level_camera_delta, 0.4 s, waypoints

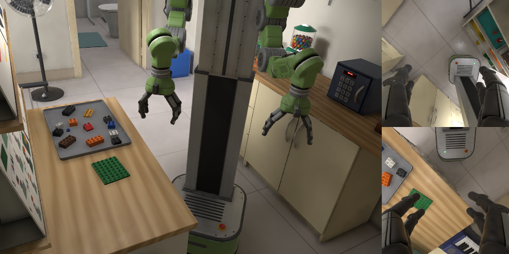R -65 566 975, 1 100 0, 96 -1 -27, 93, tips 18 -57 147, 18 53 147, -18 53 147, -18 -52 147. L 370 577 923, 0 100 0, -97 0 25, 126, tips 18 74 147, 18 -74 147, -18 -74 147, -18 74 147. Base. Camera 781, 4 53 85, 100 -7 0

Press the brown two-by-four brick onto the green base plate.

R367543507499504501473t500513500i500486500m500486500r500514500 L500500500500500500500 B500500500
